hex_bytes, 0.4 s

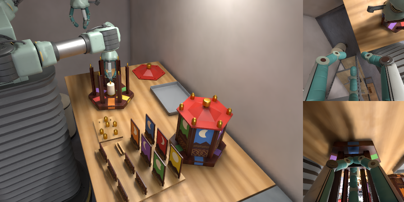R -188 645 1053, 6 90 -42, 91 -23 -36, 3, tips 0 -7 146, 7 2 145, -12 7 148. L -350 430 1242, 0 100 0, 55 0 -83, 43, tips 0 30 147, 25 -15 147, -25 -15 147. Base. Camera 713, 2 60 80, 100 -4 0

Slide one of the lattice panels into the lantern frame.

80B7F981A800800800E5580074E82F8C787783B758861840800800800800800800B16800800800800800800800800800800800800
